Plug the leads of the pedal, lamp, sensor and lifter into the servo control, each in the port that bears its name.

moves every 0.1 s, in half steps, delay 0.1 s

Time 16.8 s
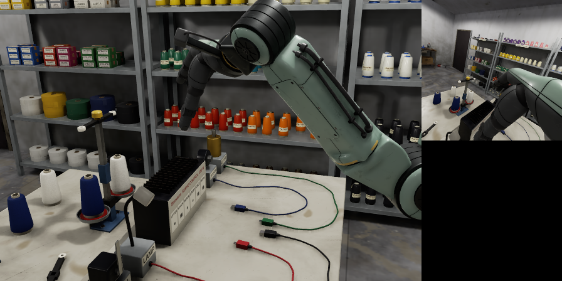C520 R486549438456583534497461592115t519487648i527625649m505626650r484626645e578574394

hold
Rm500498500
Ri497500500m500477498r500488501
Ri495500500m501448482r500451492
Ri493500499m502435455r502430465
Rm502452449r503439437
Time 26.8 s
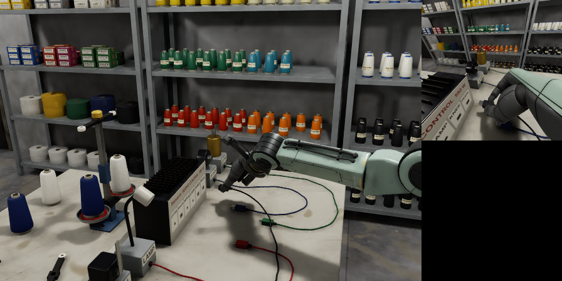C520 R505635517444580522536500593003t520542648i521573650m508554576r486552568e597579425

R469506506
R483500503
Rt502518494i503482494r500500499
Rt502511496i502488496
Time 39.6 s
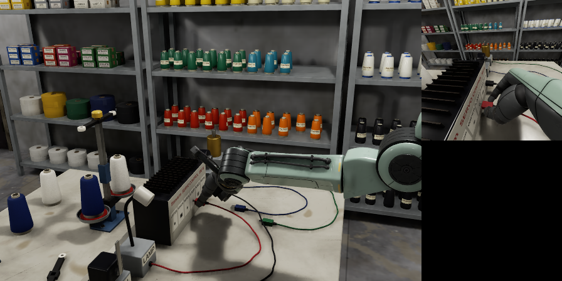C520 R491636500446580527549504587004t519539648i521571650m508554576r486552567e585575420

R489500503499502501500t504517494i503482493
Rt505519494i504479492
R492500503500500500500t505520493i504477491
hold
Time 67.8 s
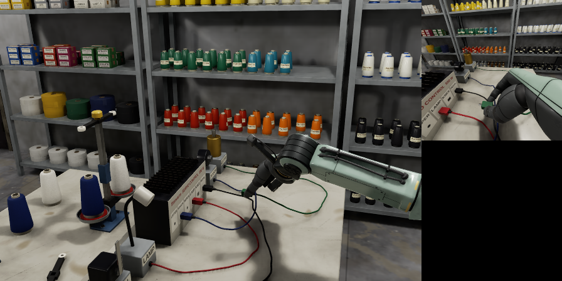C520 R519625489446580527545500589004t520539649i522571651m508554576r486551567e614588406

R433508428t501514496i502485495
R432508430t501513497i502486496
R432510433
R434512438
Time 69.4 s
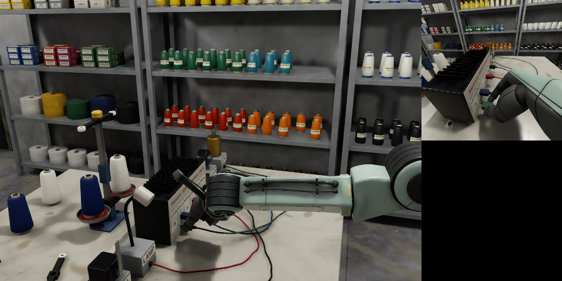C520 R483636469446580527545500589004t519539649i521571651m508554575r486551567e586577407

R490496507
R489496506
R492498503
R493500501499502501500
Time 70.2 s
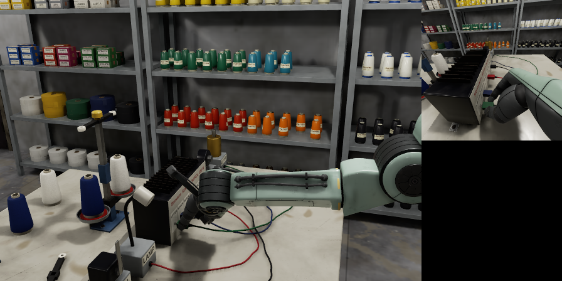C520 R480636471446580528550504586004t517540649i521571651m508554575r486551567e580574408

Rt506520494i504479492
Rt506521493i504477491
Rt506523492i504475490
R490500501t507528489i505470487m500500501
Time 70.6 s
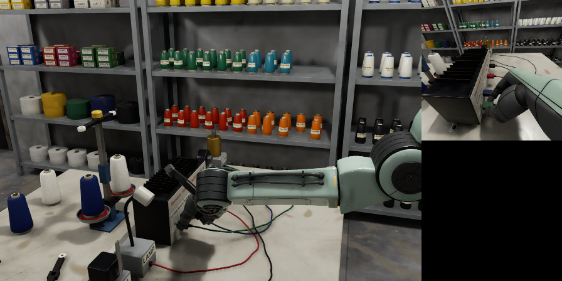C520 R480636470447580527551504586003t517541649i521571651m508554575r486551567e580573409

R487500502497504503500t508532487i507466484
R482500502496506504500t508533487i507465484
R479502502496506504500
R479502502494506503500
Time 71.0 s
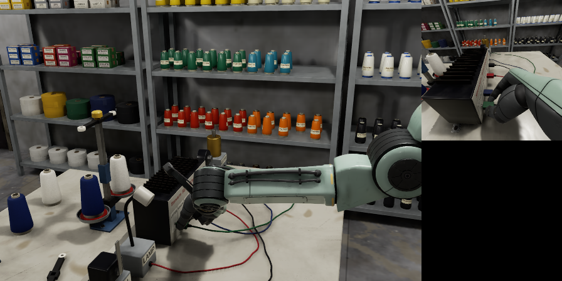C520 R479636470447580528554507584002t516541648i521571651m508554576r486551567e577572409

R480500503t507533486
hold
hold
hold
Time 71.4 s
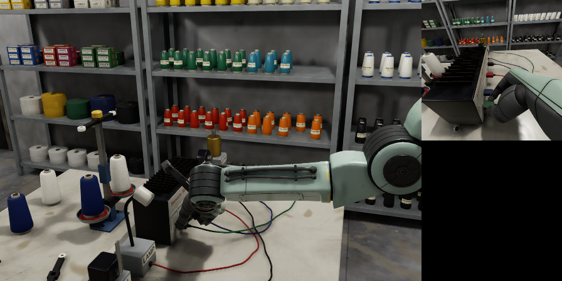C520 R479636471447580527556509582001t515543648i521572651m508554576r486551567e576571409

hold
R479502502500502503500
R475502503497504503500
R475502503497502503500
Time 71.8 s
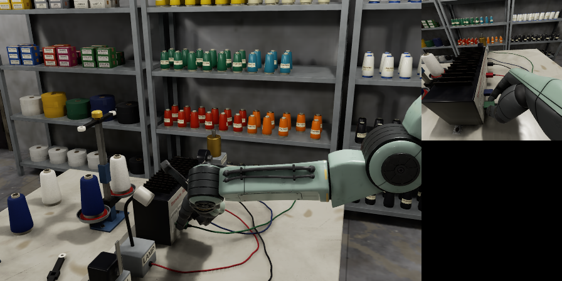C520 R478636471447580528558510581000t513544647i521573651m508554576r486551567e574569410

hold
R477504500
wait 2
R477504497
R476504496
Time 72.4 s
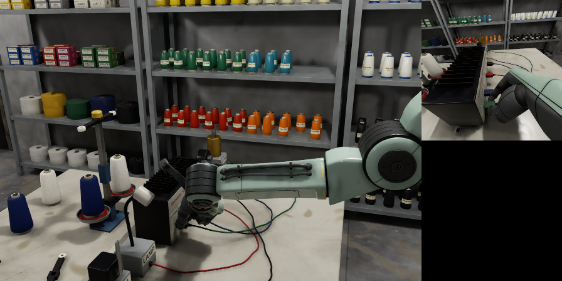C520 R478635471448580528559510580000t513545647i521574652m508554576r486551567e574569410

R472504497497500503500
R470504499496504504500
R473504499
hold
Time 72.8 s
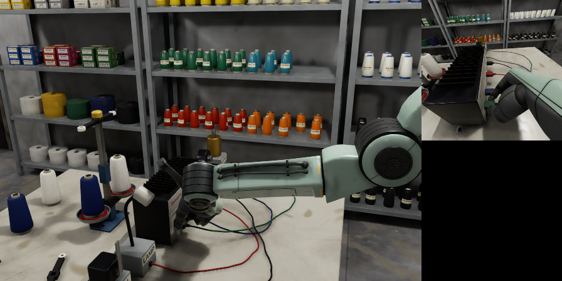C520 R477635470448580529561512578000t514545647i521574652m508554576r486551567e571567410

hold
R486504500506486500500t508526490i507464485m500500499
R494502500511478497500t507519494i505471489
R497502500513478496500t506514496i504477492
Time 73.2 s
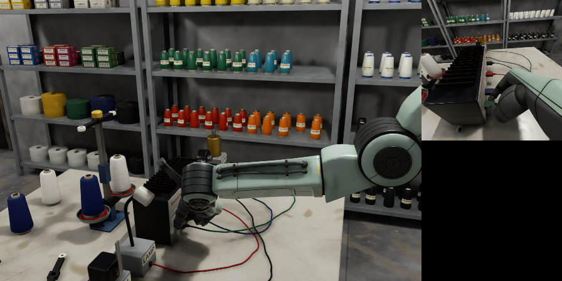C520 R477635470447580528557509582001t516544647i521574652m508554576r486551567e575570409

R501500499510480496500t504511497i503481494
R499500499507488499500t503510497i503484495
Rt500508498i502486496
R497500497t500507498i502488497
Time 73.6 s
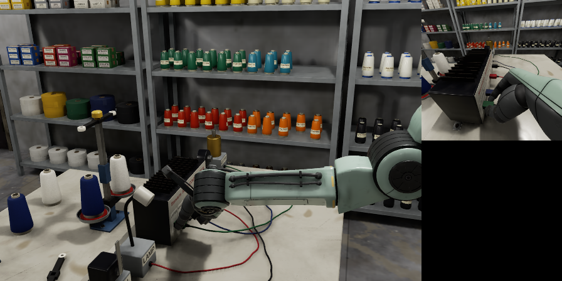C520 R478636470447580528548502588003t518542648i521573651m508554575r486551567e579573408

R497500497500498500500t500506498i502489497m500500501
Rm500499502r500500501
Rt500505498i502490497m500499503r500499502
Rt500504499i501492498
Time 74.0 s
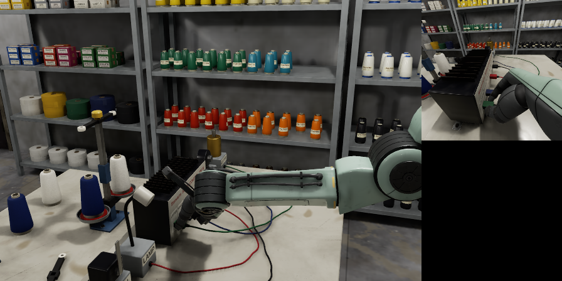C520 R478636470446580527548502588003t518541648i521573651m508553577r486551568e579573408

Rt500502500i500498500m500501499r500500499
Rt500500501i500501500m500501498
Rt500499500
Ri500500499
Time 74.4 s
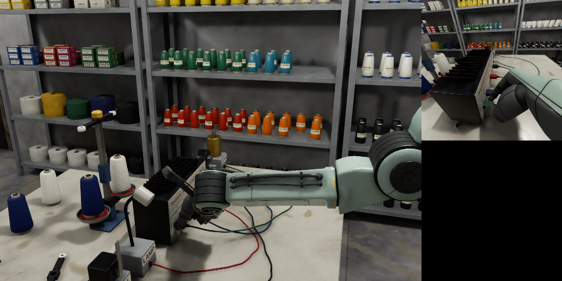C520 R478635470446580527548502588006t518541649i521576652m508554576r486551567e579573408

Rt500498500i500500499
Rt500497500i499502500
R500500500t501496500i500504499m500499503r500499504
Ri499502499m500499504r500498507
Ri500500499m500499509r500498509
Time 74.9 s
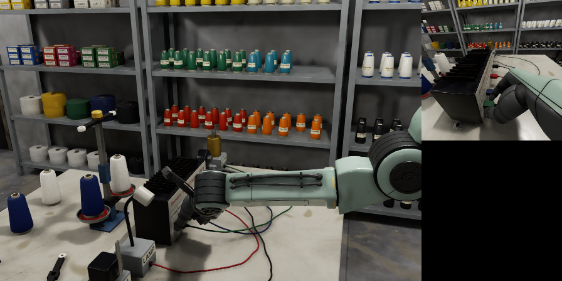C520 R478635470446580527547502588010t518537649i521578651m508554578r486550569e579573408

Rt501500500i500498500m500500505r500498507
Rt501500500m500500503r500499505
R503498500i500498500m500500503r500500503
R511484497
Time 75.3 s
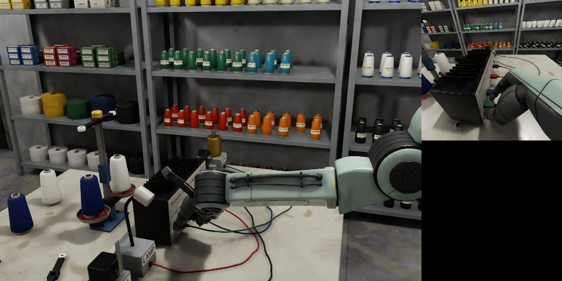C520 R478635470446580527547502588010t519536648i521577651m508553584r486548578e579573408

R521468493t500498500i500501499r500500501
R535454487t500497500m500500503
R547448484i500502500
R556444480m500500502
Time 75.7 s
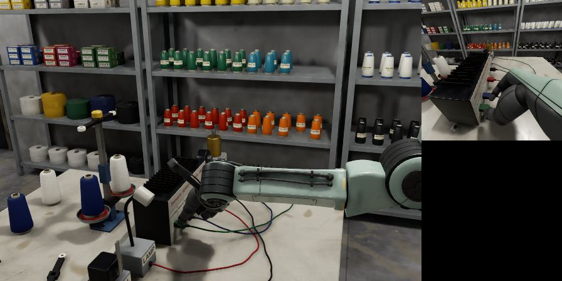C520 R484628468446580527547502588012t519534648i521578650m508553588r486548579e589579406

R565444477m500500502
R563448478
R558454481
R545464485
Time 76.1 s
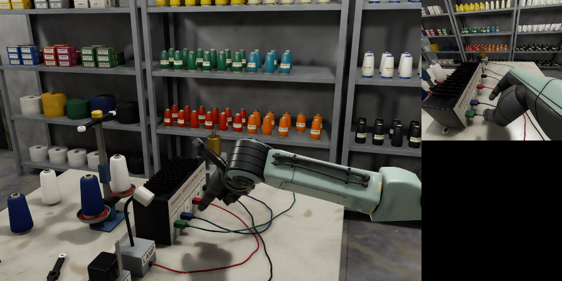C520 R498615463446580527547502588013t519534648i521579650m508552590r486548579e602585403

R532476490
R517486494
R506494497
R500498500
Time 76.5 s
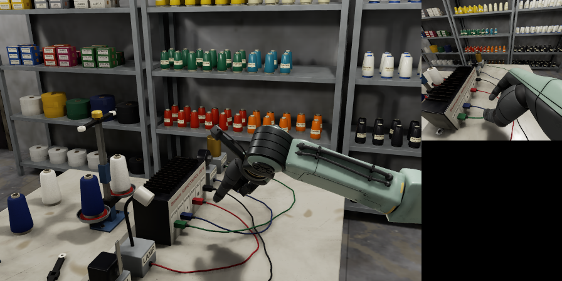C520 R504611461446580527547502588013t519534648i521579650m508553590r486548579e606586402

hold
hold
hold
hold
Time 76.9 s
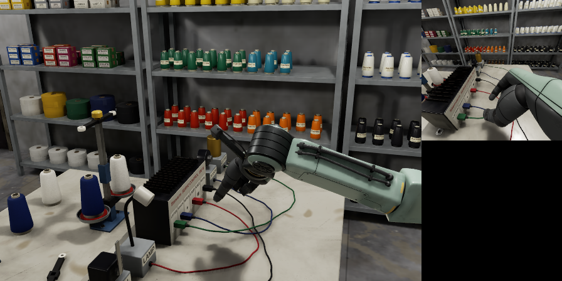C520 R504611461446580527547502588013t519534648i521579650m508553590r486548579e605586402

hold
hold
hold
hold
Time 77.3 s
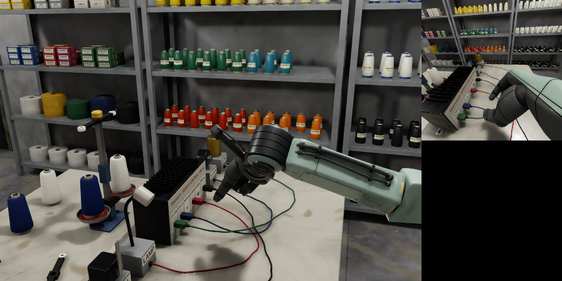C520 R504611461446580527547502588013t519534648i521579650m508553590r486548579e605586402

done
